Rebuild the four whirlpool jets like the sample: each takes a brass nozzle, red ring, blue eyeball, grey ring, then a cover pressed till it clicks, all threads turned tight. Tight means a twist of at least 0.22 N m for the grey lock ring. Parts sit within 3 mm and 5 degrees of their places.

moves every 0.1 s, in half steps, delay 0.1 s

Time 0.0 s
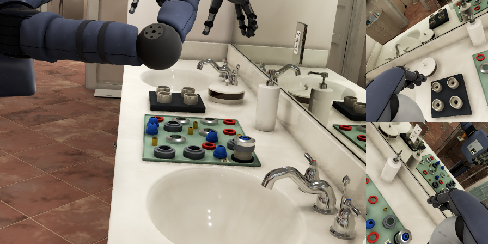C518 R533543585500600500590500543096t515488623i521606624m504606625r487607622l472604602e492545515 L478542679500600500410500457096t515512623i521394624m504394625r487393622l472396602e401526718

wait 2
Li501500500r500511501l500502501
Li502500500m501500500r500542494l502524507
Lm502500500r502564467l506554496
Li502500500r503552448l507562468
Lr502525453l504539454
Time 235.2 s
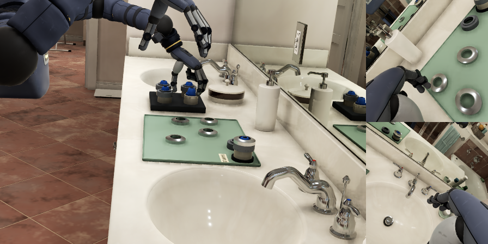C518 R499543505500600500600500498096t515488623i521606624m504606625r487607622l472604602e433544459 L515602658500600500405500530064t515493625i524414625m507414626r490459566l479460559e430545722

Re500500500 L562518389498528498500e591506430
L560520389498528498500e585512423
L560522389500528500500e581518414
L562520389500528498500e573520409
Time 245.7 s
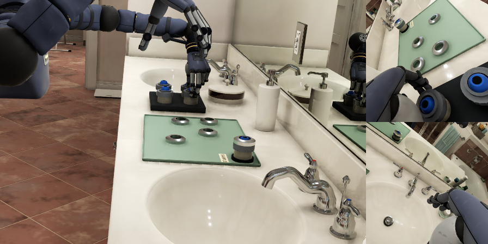C518 R499543505500600500600500498096t515488623i521606624m504606625r487607622l472604602e433544459 L519610694499600501469499595056t514490624i524420625m507419626r490457556l478458551e437555718

L502498498498410498500e439468534
L500498500498418498500
L500500500500424498500t500499500i500499500m500498500r500502502l500501502
L500498500500428500500i501498500r500501504l500501503
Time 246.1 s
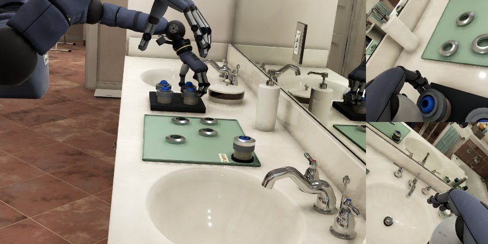C518 R499543505500600500600500498096t515488623i521606624m504606625r487607622l472604602e433545459 L519610694499600500416499554058t514491624i523419625m507418626r490457556l478458551e424550725

L500500500500428500500r500501503e496476501
L500500500500428500500t500499500r500501506l501503503
L502500498500428500500l501502503
L502500500500422500500m499500500r500501505l500501502e528494488
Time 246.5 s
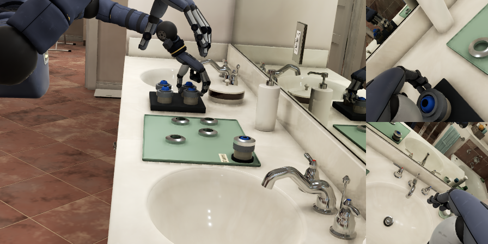C518 R499543505500600500600500498096t515488623i521606624m504606625r487607622l472604602e433544459 L519610694499600500400499505059t515491624i524417625m507416626r490459560l478460554e422546726

L502500502500410500500l500500502
L502498502500400500500r500500502l500500502
L500500500500394500500e575498458
L500500500502392500500l500500502
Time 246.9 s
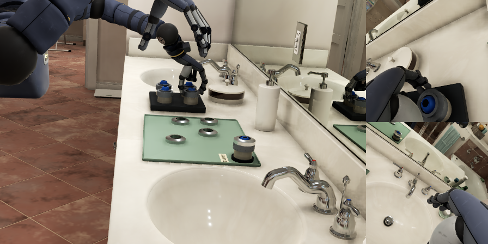C518 R499543505500600500600500498096t515488623i521606624m504606625r487607622l472604602e433544459 L519610694499600499417499444059t515490624i524417625m506416626r490460565l478461557e430546722

L500500500502392500500r500500501
Re500502500 L500502500500392502500e575510438
L498502500500392502500l501500501
L498498498500408502500
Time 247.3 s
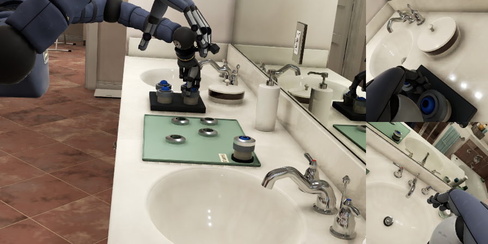C518 R499543505500600500600500498096t515488623i521606624m504606625r487607622l472604602e432544459 L519610694500600500482500402059t515490624i524417625m506416626r490459566l478461559e446547711

L498502498500450502500t501499500
hold
L498500502500498500500
hold
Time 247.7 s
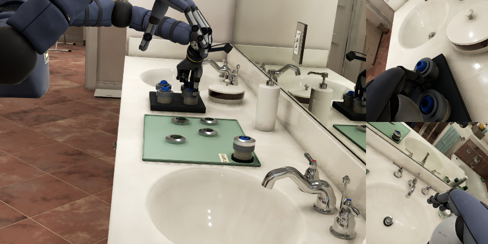C518 R499543505500600500600500498096t515488623i521606624m504606625r487607622l472604602e432544459 L519610694500600500524500403058t515490624i524417625m506416626r490459566l479461560e453549704

hold
L500500498i500505500m500505500
L500500498500508500500
L500500500500544500500i500505500m500505500e478486525
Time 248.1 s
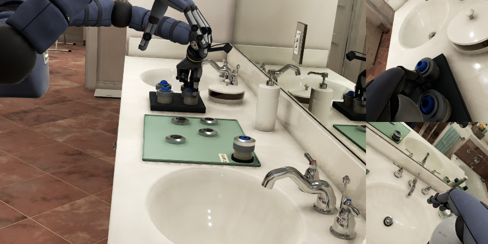C518 R499543505500600500600500498096t515488623i521606624m504606625r487607622l472604602e432544459 L519610694500600500525500403058t515490624i524418625m506417626r490459566l479461560e453549704

L500500502500584500500t500499500i499500500m500501499
L500498502500604500500t500494500i500502500m500502499r500500499
L498500500498606500500t500489500i500504500m500504499r500500497l500500498e429486559
L500500500498606500500t500484499i500507500m500507499
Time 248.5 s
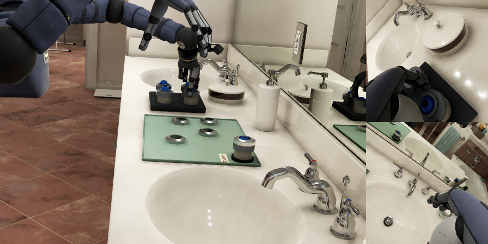C518 R499543505500600500600500498096t515488623i521606624m504606625r487607622l472604602e432544459 L519610694500600500473500404054t516489624i523421625m506421625r490459566l479461560e445547712

L500500500500606500500i499507499r500500497l501500497
L500500500500606500500t500485498i499509499m500508499r500500497e423498544
L500500500498606500500l501499497
L500500500498592500500r500500497e453492522
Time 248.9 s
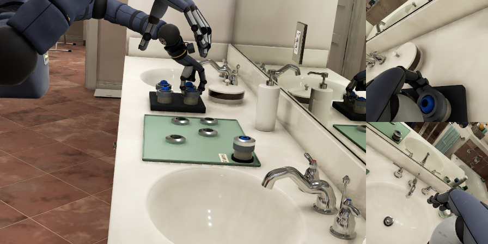C518 R499543505500600500600500498096t515488623i521606624m504606625r487607622l472604602e433544459 L519610694499600501413499451050t516487625i524421625m506422625r491460563l480461557e429545723

L500500500498578500500l500500498
L500500500498572500500r499500497l500500498
L500500500498570500500
L500500500498570500500
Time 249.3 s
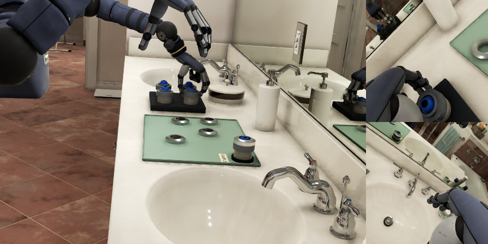C518 R499543505500600500600500498096t515488623i521606624m504606625r487607622l472604602e433544459 L519610694499600500401499512050t516487624i524421626m506422625r490460560l479461554e422545726

L500500500500570500500r500499498l500499498
L500500500500576500500e522542489
L500500500500582500500e537552481
L500500500500590500500
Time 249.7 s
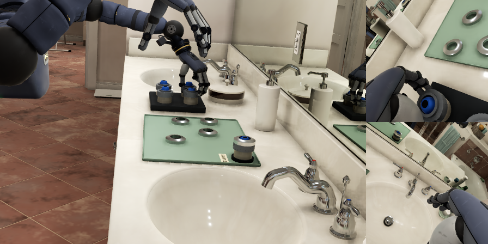C518 R499543505500600500600500498096t515488623i521606624m504606625r487607622l472604602e433545459 L519610694499600500420499560050t516487624i524421626m506422625r490459557l479460552e425550725

L498500500500598500500r500499499l500499499
L498500500500606500500
L500502500500608500500
L498500500500588500500e585490427
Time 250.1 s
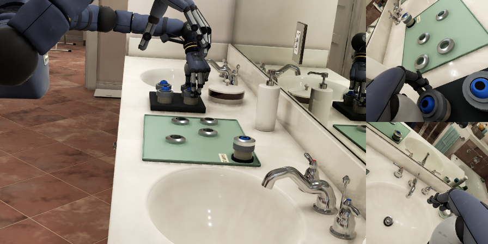C518 R499543505500600500600500498096t515488623i521606624m504606625r487607622l472604602e433545459 L519610693500600500479500598050t516487624i524421626m506422625r490458556l478459551e440557716

L498498500500546500500
hold
L498498502502502500500
hold
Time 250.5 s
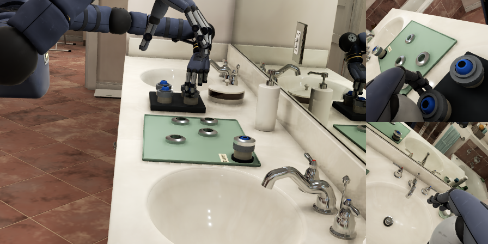C518 R499543505500600500600500498096t515488623i521606624m504606625r487607622l472604602e433544459 L519610693500600499518501598050t516488624i524422626m506423625r490458556l478458551e451556706

L500500500t500491499i499504499m500504499r500499500
Lt500499500i500501500m500501500r500499500
L500500500500480500500t500501500i500499500m500499500r500501500
L500500502502438500500t500502500i500497500m500497500r500501500
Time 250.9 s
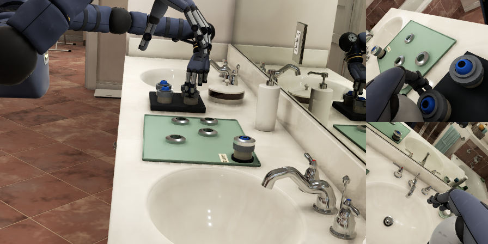C518 R499543505500600500600500498096t515488623i521606624m504606625r487607622l472604602e432544459 L519610693500600500519500598051t516488624i524422625m506422626r490457556l478458551e451556706

L499500504502406500500t501503500i500496500m500496500e411496576
L498498502500394500500t501502500
L498498500498396498500t500501500
L500498498498406498500t500499500i500498500m500498500r500501502l500501502e427474542
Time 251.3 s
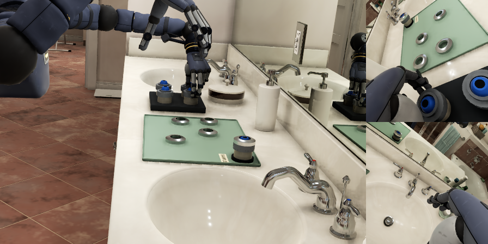C518 R499543505500600500600500498096t515488623i521606624m504606625r487607622l472604602e432544459 L519610694499600501461498592058t516491624i524418626m506419626r490458556l478458551e435555719

L500500498498414498500i500499500r500502503l501502503
L500500500500420498500t499499500r500501506l500502505
L500500500500426500500t499499500m501499500r500500504l500501503
L500498500498428500500r500500503l500499504e487476504
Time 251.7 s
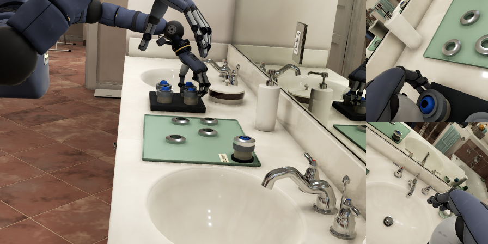C518 R499543505500600500600500498096t515488623i521606624m504606625r487607622l472604602e433544459 L519610694500600501413499550059t516491624i524417626m506417626r491460559l479460554e423550725

L500500500500428500500r500500502l500500503e502472498
L500500500500428500500l500500503
L502500500500428500500r500500502
L502500502500418500500r500500502
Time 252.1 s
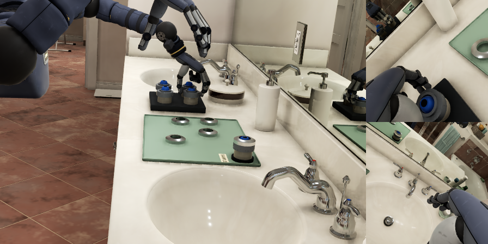C518 R499543505500600500600500498096t515488623i521606624m504606625r487607622l472604602e433544459 L519610693499600500400499499059t515490624i524417626m507417626r491460563l478460558e422545726

L502500502500404500500l501500501e552496475
L500498500500396500500r499500502
L500498500502394500500
L500500500502392500500e580504447
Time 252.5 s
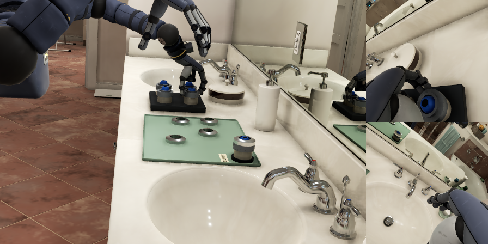C518 R499543505500600500600500498096t515488623i521606624m504606625r487607622l472604602e433544459 L519610694500600499422499437059t515490624i524417626m507416626r490460565l479460559e432545721

L500502500502392502500
L500500500500392502500e574506436
L498502500500394502500
L498500498500424502500
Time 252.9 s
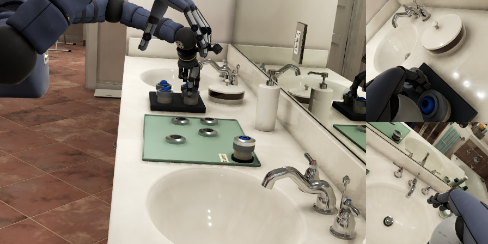C518 R499543505500600500600500498096t515488623i521606624m504606625r487607622l472604602e433544459 L519610694500600500490500400059t515490624i524417626m507416626r490460566l479460559e448546709

L498502498500466502500
hold
hold
hold
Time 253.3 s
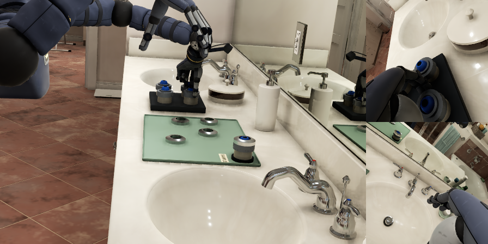C518 R499543505500600500600500498096t515488623i521606624m504606625r487607622l472604602e433544459 L519610694500600500525500403059t515490624i524417626m507416626r490460566l479460559e454548703

hold
hold
hold
L500500500
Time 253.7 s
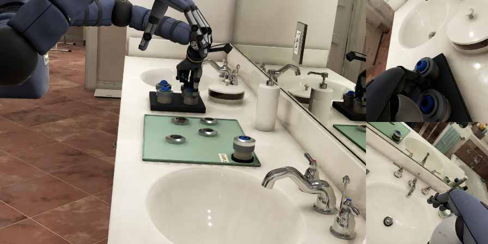C518 R499543505500600500600500498096t515488623i521606624m504606625r487607622l472604602e433544459 L519610694500600500524500403059t515490624i524417626m507416626r490460566l479460559e454548703

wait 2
Lt500498500i500502500m500502500
L500500500500508500500t500495500i500505500m500505500
L500500500500544500500t500495500m500505500
L500500502500582500500t500495500i500505500m500505500e451480550
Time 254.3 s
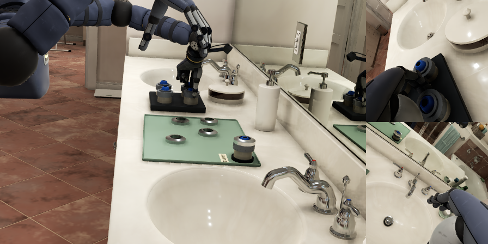C518 R499543505500600500600500498096t515488623i521606624m504606625r487607622l472604602e433544459 L519610694500600500518500402054t515488624i524419626m506419626r490460566l479460559e453548704

L498500502500602500500t500498500i500501500m500502499
L498500500498606500500t500491500i499503500m500504499r500499498l500500499
L500500500498608500500t499485498i499505499m500506498r500500497l500500497e426492556
L500500500498608500500t499485498i499506499
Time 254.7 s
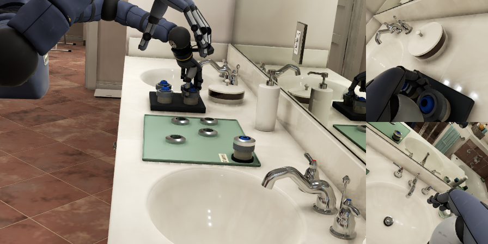C518 R499543505500600500600500498096t515488623i521606624m504606625r487607622l472604602e433545459 L519610694499600500447499415052t516487625i524421626m506420625r490460565l479460559e441546715

L500500500498608498500t499484498i500507499m500508499r500500497
L500500500498604498500i500508499r500500497l501499498e435498533
Re506506501 L500500500500592498500l501499498
L502500500500578500500t500486498m500509498r500500497l501499498e470492512
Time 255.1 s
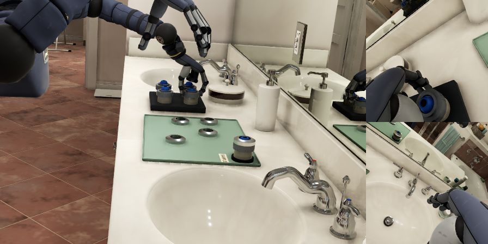C518 R499543505500600500600500498096t515488623i521606624m504606625r487607622l472604602e432543459 L519610693499600500403499477050t515486625i524421625m506420625r490460561l479460556e426545724

L502500500498572500500
L502500500498570500500r500499497l500500498
L500498500498570500500
L500498500500570500500t501484498i499506500r500499498l500500498
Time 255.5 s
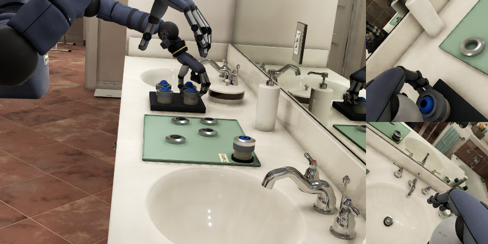C518 R499543505500600500600500498096t515488623i521606624m504606625r487607622l472604602e433545459 L519610693499600500405499530050t515487624i524422625m506421625r490460558l479459553e422545726

L502498500500576498500e522544489
L500498500500582498500e535556483
L500500500498590500500t499484498m500507499r500499499l500499499
L500500498500600500500
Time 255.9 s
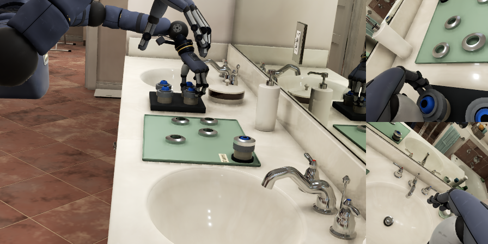C518 R499543505500600500600500498096t515488623i521606624m504606625r487607622l472604602e433545459 L519610694500600500436500577050t516486625i524421626m506421625r490459557l478459552e427553724

L500500498500606500500
L500500498500608500500i499507499r500499499
L500498498500588500500
L498498498500548502500
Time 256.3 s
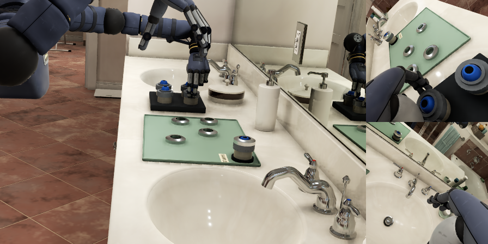C518 R499543505500600500600500498096t515488623i521606624m504606625r487607622l472604602e433545459 L519610693501600499506501600050t517486625i524422626m506421626r490458556l478458551e445557712

hold
hold
Lt498484498
L500498498502500500500t499491499i500504499m500504499
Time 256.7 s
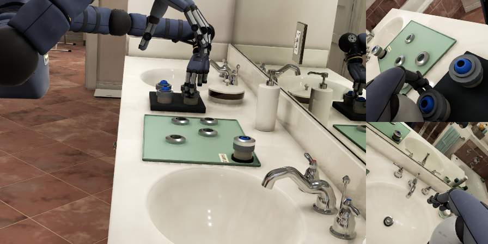C518 R499543505500600500600500498096t515488623i521606624m504606625r487607622l472604602e433545459 L519610694500600499518501598050t516486625i524422626m506421626r490458556l478458551e451557706

Lt500499500i500501500m500501500
L500500498502480500500t501501500i500498500m500499500e483492520
L502500500502438500500t500502500i500497500m500497500
L500500502500406500500t500502500i500496500m500495500
